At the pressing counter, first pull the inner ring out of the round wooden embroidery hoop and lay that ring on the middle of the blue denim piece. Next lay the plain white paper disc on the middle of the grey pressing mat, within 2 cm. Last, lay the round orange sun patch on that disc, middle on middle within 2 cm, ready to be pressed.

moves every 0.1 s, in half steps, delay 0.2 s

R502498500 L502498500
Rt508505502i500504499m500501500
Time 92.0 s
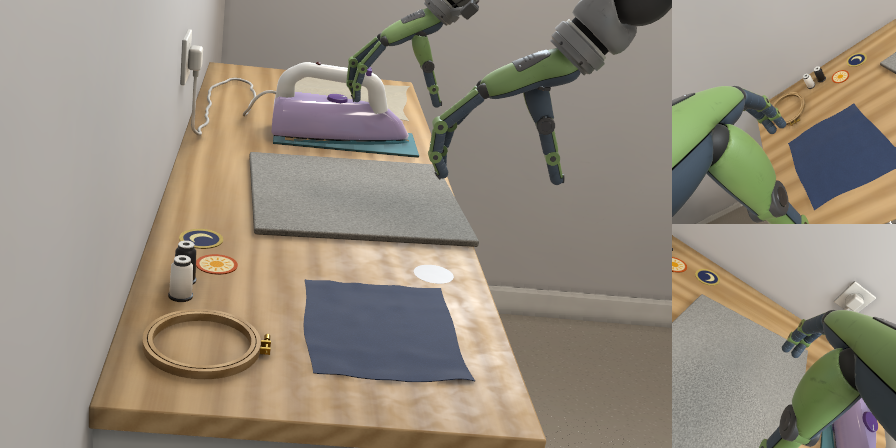C525 R540615638500600500400500496118t515472641i523610644m506610644e644505647 L561596508500600500600500504118t515527641i523390644m506390644e664498469

Rt539529504i501518494m500510500
Rt568568490i502530487m499534495
Rt562601464i503543473m498543490
Rt516612445m498543481
Rt479582455m499527482
Rt478537479i501506493m500512489
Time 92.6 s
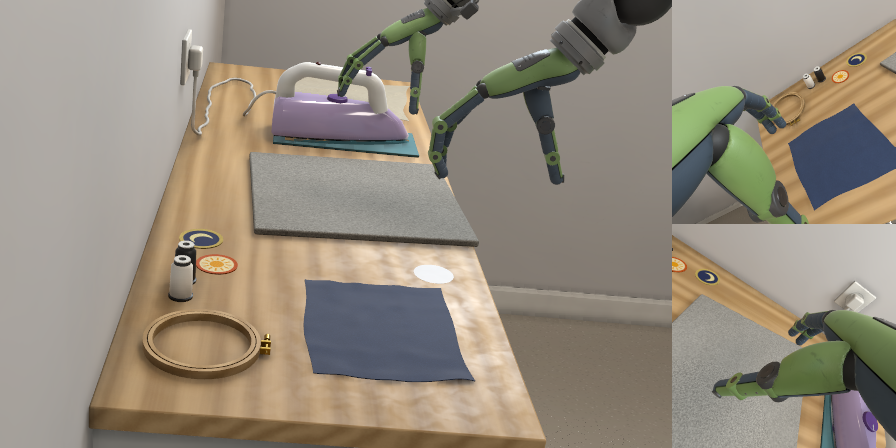C525 R540615638500600500400500496078t594559620i526652623m505651637e644505647 L561596508500600500600500504118t515527641i523390644m506390644e664498469

Rt486510497i501501499m500500499
Rt494495509i502490510m500468520
Rt487487516i502476521m500395517
Rt477481518i503471522m501368463
Rt471481512i501472517m501406427
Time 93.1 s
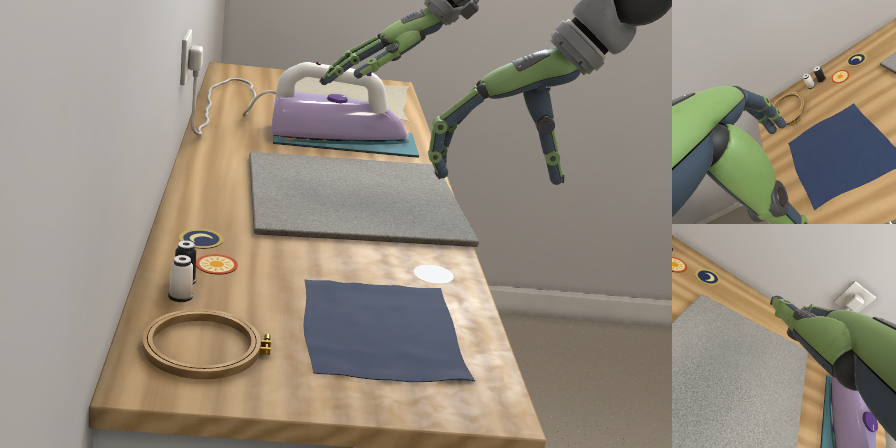C525 R540615638500600500400500496022t567614593i528654621m504647639e644505647 L561596508500600500600500504118t515527641i523390644m506390644e664498469

Rt481486508i500482510m501468438
Rt490494501i500489505
Rt496497501m500500491
Rm500502493 Lm500501500
R499500486500498502500t499499499 L494506496500502500500t500495502i500506500m500506500
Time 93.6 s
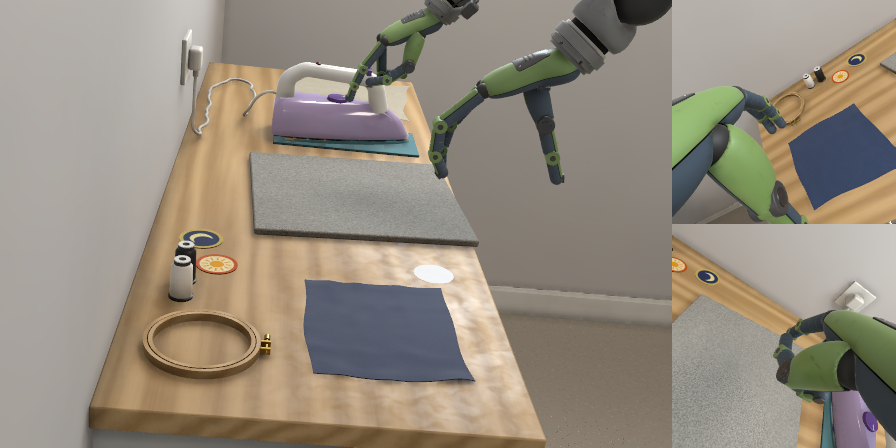C525 R540615638500600500400500496000t537592609i530620643m505528574e644505647 L561596508500600500600500504118t515527641i523390644m506390644e664498469

R492506466 L480516493500504498500t500489502i500512500m500512500
R485512439498494504500t500500499 L461532488500508496500t500489502i500512500m500512500
R476520415498492506500 L443544485500512494500t500492503i500512500m500512500
R471524395498490508500 L431554481500516494500t500490500i500512500m500512500
R469526383498488510500 L421560478500518494500t500492499i500512500m500512500
